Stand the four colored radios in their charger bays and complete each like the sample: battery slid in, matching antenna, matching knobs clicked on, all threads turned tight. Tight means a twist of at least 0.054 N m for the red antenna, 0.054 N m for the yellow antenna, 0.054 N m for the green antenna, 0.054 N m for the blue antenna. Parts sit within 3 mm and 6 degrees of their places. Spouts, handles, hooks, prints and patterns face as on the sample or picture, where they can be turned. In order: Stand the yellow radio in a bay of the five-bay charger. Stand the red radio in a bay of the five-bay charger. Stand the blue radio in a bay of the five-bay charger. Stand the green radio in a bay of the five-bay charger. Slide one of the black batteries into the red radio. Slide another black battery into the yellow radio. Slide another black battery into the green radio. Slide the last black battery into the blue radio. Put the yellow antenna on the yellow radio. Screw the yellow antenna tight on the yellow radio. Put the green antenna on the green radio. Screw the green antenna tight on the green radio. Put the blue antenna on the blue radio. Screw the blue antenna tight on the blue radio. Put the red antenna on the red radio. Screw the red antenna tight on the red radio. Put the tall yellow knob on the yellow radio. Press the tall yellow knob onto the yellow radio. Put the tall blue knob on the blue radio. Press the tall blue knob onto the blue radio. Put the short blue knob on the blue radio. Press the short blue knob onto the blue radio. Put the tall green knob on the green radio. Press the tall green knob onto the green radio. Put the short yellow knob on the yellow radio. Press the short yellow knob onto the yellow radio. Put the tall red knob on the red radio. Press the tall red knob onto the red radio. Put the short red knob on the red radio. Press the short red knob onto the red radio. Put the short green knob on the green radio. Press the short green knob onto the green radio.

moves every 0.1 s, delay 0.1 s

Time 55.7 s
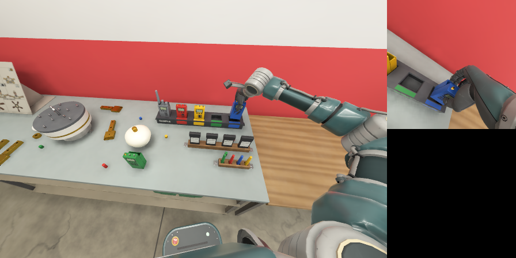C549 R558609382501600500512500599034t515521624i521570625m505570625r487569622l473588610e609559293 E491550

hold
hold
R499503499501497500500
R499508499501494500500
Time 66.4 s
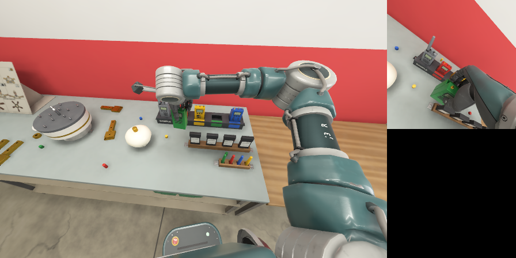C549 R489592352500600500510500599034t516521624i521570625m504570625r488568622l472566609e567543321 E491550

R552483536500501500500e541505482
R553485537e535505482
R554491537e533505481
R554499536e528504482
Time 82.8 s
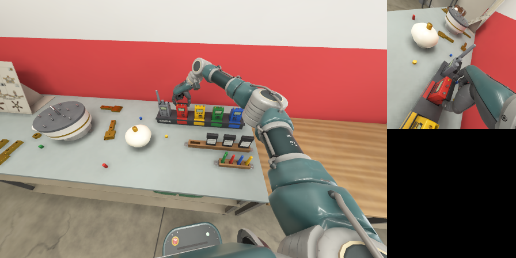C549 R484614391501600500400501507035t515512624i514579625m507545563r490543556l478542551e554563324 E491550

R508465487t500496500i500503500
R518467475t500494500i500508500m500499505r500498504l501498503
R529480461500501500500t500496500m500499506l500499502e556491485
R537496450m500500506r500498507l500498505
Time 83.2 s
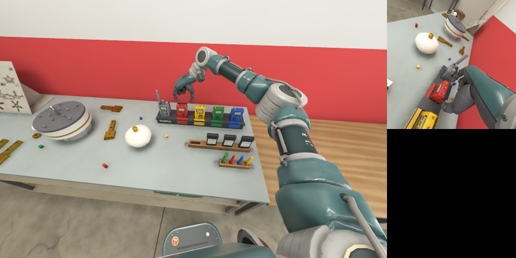C549 R490601384501600501400500508042t514507624i514585625m507544566r490542558l478541553e563559322 E491550

R541504445m500500506r500500504
R541506444m499499505r500500502l500500502
R540506444499501500500r500500502l501500502
R539507445m500500502e550501458
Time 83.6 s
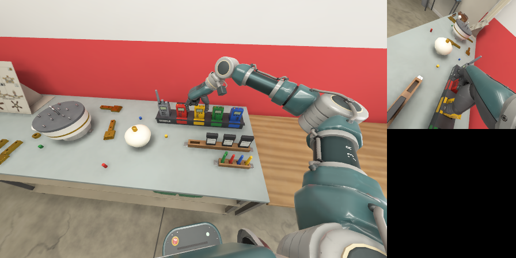C549 R507602362500600501400500509044t515506624i515587625m506543573r490541563l478540556e590558311 E491550

R536508450r500500502e544499457
R531511457r500500502l500500502e535500461
R520517473499500500500e521503474
R508519488e509504488
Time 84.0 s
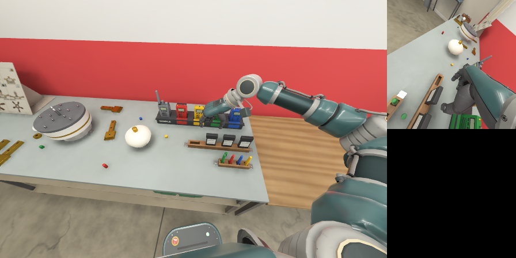C549 R522607343500600501400500509044t515506624i515587625m506544574r490541565l478539559e608559294 E491550

R500514497
hold
hold
hold
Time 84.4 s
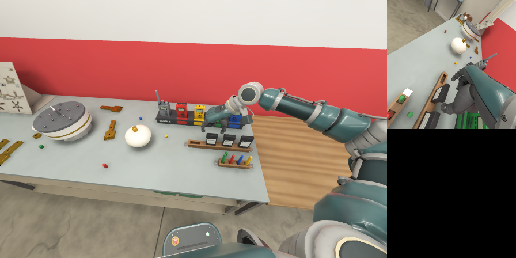C549 R523611341500600500400500509044t515506624i515587625m506544574r490541566l478539559e610560291 E491550

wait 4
R499499500
hold
hold
hold
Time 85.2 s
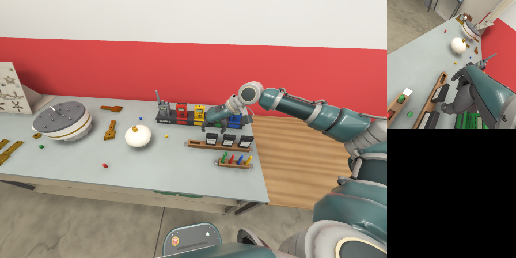C549 R523611342500600500400500509044t515506624i515587625m506544574r490541566l478539559e610560291 E491550

R500508499
R500516499501499500500
R500518499
R499514499
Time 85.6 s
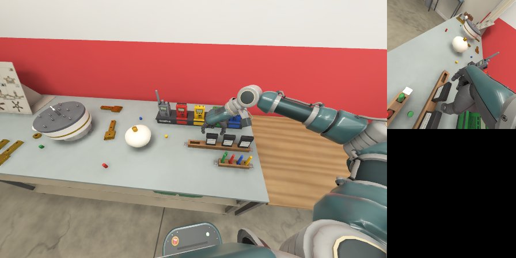C549 R523615342500600500400500509044t515506624i515587625m506544574r490541566l478539559e610561291 E491550

R499507499
hold
hold
hold
R499500499
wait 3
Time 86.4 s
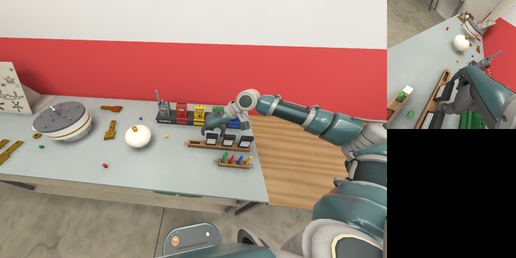C549 R523618342500600501400500509044t515506624i515587625m506544574r490541566l478539559e610563291 E491550

R499499498t500504500i500495500
R499499497
Rt500504500i500495500
Rt500504500i500495500
Rt500504500i500495500
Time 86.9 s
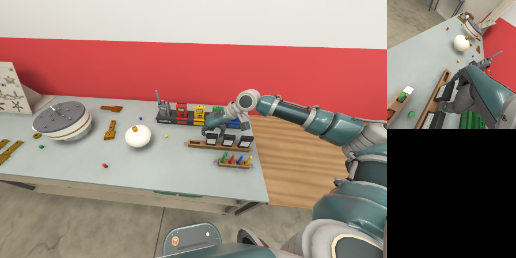C549 R523618341500600501400500509038t515510624i515582625m506544574r490541566l478539559e610562291 E491550

Rt500504500i500495500
Rt500504500i501500500
Rt501504500i501495500
Rt501512499i501487499m500500497r500500498l501500498
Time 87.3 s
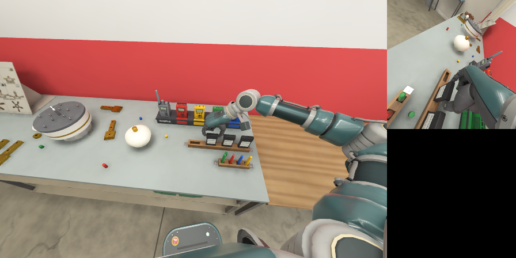C549 R523618341500600501400500509033t514513624i515580625m506544574r490541566l478539559e610562291 E491550

Rt502519497i502478496r500500497
Rt501521497i502478496m500500497l501500497
Rt502523496i503477495m500500497r500500497
R499498499m500500497r500500497l501500498
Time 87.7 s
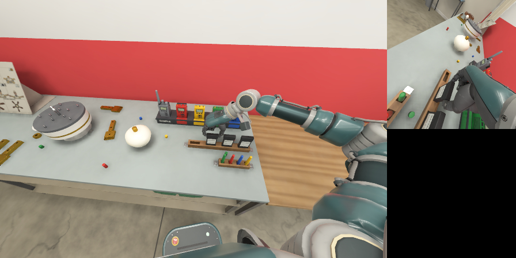C549 R523618341500600501400500509031t515514624i515577625m506544571r490541563l479540557e610562291 E491550

R499489499m500500497l500500498
R499478499m500500497r500500497l500500498
R499470500
R498465503m500500497r500501497l500501498
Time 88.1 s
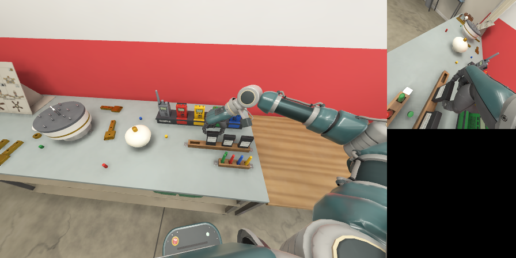C549 R523612341500600501400500509031t515514624i516577625m506544567r490541560l479540554e610561290 E491550

R495460514e492488512
R491456526e485487520
R488460538m500501498r500501498l500501499e477487528
R486467545
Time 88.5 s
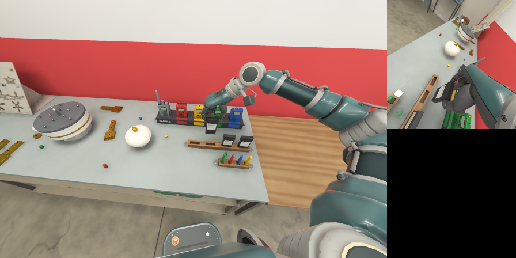C549 R520596350500600501400500509031t515514624i516577625m507544564r490541557l478541552e607557295 E491550

R486471550
R485472551
R485473551501501500500
R485476550
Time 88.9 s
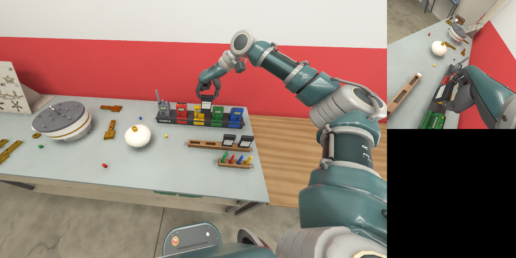C549 R515583371500600500400500509032t515514624i516577625m507545563r490542556l478541552e592552309 E491550

R487489544e456490523
R490503535e462495518
R495513520e479504508
R498517506e493509503
